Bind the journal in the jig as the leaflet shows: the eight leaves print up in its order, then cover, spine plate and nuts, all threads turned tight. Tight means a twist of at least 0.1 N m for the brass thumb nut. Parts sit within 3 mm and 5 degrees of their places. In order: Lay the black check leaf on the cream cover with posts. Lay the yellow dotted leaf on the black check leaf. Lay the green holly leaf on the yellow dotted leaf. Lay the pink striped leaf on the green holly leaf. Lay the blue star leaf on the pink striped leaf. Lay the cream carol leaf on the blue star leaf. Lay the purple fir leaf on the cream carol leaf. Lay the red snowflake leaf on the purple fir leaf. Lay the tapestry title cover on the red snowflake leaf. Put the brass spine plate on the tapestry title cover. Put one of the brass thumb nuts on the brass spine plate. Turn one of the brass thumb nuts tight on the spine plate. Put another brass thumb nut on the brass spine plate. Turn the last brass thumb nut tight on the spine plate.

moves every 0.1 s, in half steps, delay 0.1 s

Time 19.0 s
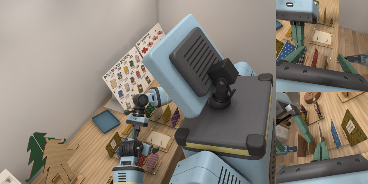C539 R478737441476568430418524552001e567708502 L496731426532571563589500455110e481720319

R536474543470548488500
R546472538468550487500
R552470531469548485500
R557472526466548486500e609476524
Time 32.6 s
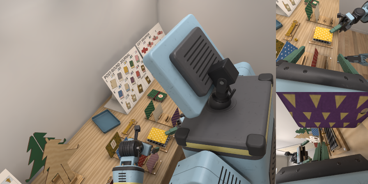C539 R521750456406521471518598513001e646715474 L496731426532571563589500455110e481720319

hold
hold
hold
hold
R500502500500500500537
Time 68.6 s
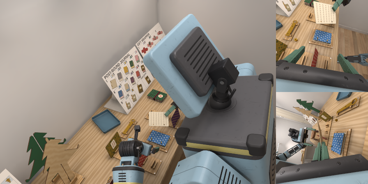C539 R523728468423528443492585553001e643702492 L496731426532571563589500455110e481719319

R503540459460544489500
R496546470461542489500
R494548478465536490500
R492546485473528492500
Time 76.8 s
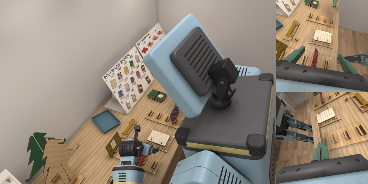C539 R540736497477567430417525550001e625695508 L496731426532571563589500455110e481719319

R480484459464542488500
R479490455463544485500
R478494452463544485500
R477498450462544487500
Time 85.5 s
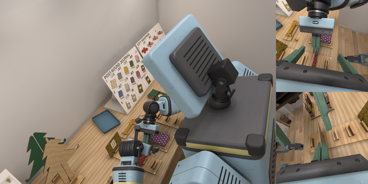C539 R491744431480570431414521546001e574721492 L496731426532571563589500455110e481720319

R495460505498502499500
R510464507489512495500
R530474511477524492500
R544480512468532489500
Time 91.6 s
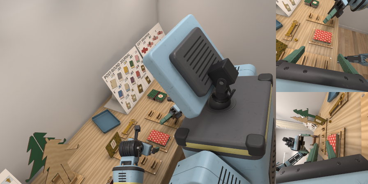C539 R511738470425526440487584552026e625720489 L496731426532571563589500455110e481720319

R408478495538458513500e359530523
R404482494537456515500e349516520
R400480493537456515500e345492525
R401482491537456515500
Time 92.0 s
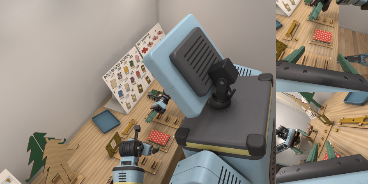C539 R490734469444538426459565564026e592723494 L496731426532571563589500455110e481719319

R405486490538456513500
R410488489537456515500
R414492488537456515500
R422498489537458515500
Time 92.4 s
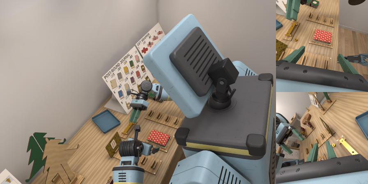C539 R470731466465555424431541560026e561713494 L496731426532571563589500455110e481719319

R435504486534462512500
R447510483528468510500
R465518478517482507500
R484524477
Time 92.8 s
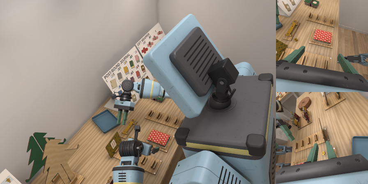C539 R457733462480569430414522546026e543703489 L496731426532571563589500455110e481719319

R496518484502500501500
R499506496
hold
hold
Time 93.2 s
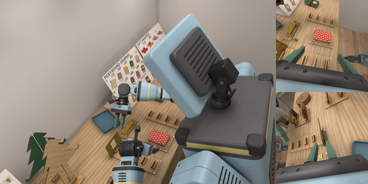C539 R455736460480570431414521546026e543704487 L496731426532571563589500455110e481719319

R497512487
R494524476502500501500
R492528471
R491526473
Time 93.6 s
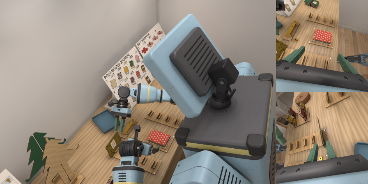C539 R454740455480571432413520546026e542706485 L496731426532571563589500455110e481719319

R495520482
R498510491
R499502498
R501502498
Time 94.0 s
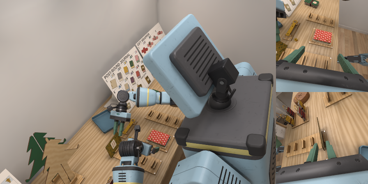C539 R454743453480571432413520546026e542707483 L496731426532571563589500455110e481719319

hold
R500500500500500500474
hold
hold
hold
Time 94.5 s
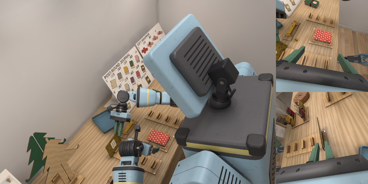C539 R454743452480571432413520546004e542707483 L496731426532571563589500455110e481719319

hold
hold
R498490501
R495480503
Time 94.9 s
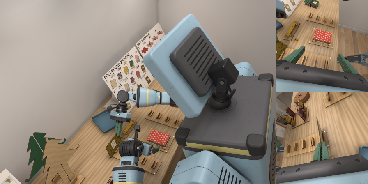C539 R454742452481570432413520546002e541707483 L496731426532571563589500455110e481720319

R493468504
R495462505498504499500
R510462503488514497500
R531472502477526492500
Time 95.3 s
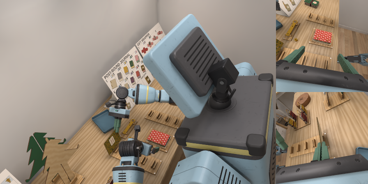C539 R453734453478569431416523549002e542706485 L496730426532571563589500455110e481719319

R548482501468534489500
R560486500464540488500
R571494499461544485500
R579498499461544485500e624556510
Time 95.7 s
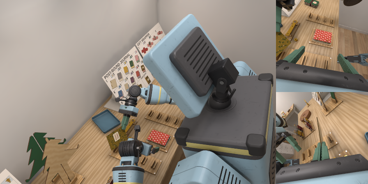C539 R466731454462553424436544563002e562718489 L496731426532571563589500455110e481719319

R584502503461544485500
R588502504460544487500
R593506503460544487500
R594510505461544485500
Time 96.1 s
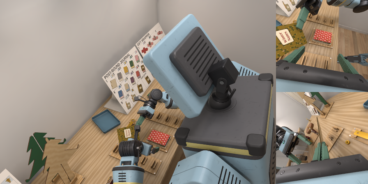C539 R485732455441536428464569563002e593727488 L496731426532571563589500455110e481719319

R592512505461544485500
R592514507462544487500
R587514508462544487500
R585518509461544485500e623486422
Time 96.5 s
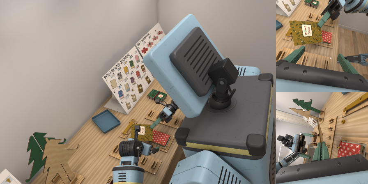C539 R505735456422524443492588548002e625727477 L496731426532571563589500455110e481719319

R576520509463544485500
R568520509464542486500
R556522509468538487500
R542524507474532491500
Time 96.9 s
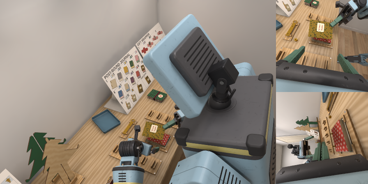C539 R521739459409521464514597521002e645722460 L496730426532571563589500455110e481720319

R524526505485518496500
R508524502494506498500
R500516500
R498506499
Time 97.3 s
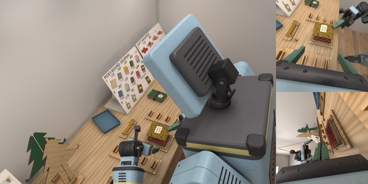C539 R524744459407521470517598513002e648722453 L496731426532571563589500455110e481720319

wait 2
R501500498
R501504496502500501500
R502506494
R500508492501498502500
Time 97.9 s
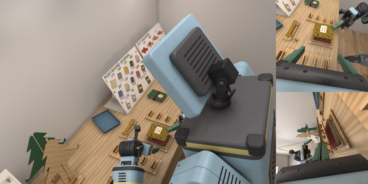C539 R524745459407521470517598514002e648722452 L496731426532571563589500455110e481720319

R500508492
R500508494
R501506496
R501506498
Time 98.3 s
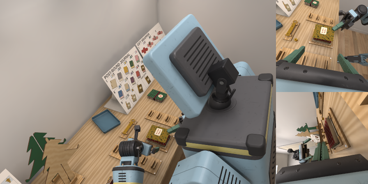C539 R524746457407520469516598514002e648722451 L496731426532571563589500455110e481720319

R500508500
R500510500
R499510502
R499510502
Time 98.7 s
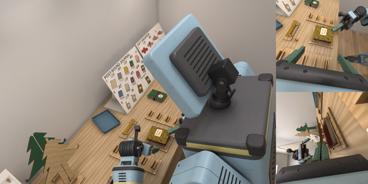C539 R524748457407520469516598514002e647723450 L496731426532571563589500455110e481720319

R502510501
R502510501
hold
hold
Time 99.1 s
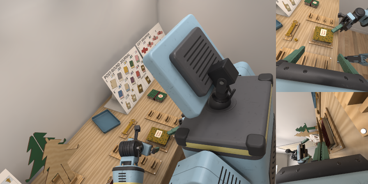C539 R524750457407519469516598514002e647724449 L496731426532571563589500455110e481720319

R499502502501500498511
hold
R502500501
hold
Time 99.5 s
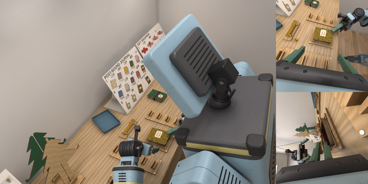C539 R524750457407520469516598514013e647723450 L496731426532571563589500455110e481720319

hold
hold
R505500512
R512498524
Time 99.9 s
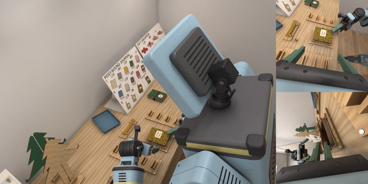C539 R524750457407520469516598514013e647723450 L496731426532571563589500455110e481720319

R521496535
R527494539502498501527
R519490536509490498500
R507486533518478497500
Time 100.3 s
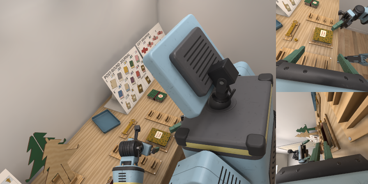C539 R529749465408521468516597516027e649721454 L496731426532571563589500455110e481720319

R494486528526466495500
R484488520531460494500
R473490515533456493500
R466490509534454491500
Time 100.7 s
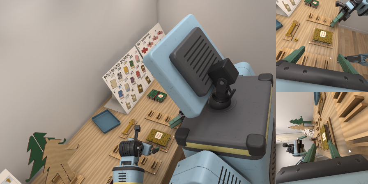C539 R527746470420533450513591539040e642718476 L496731426532571563589500455110e481720319

R460492508534454491500
R456494509536454491500
R452496509536456489500
R450494509536456489500
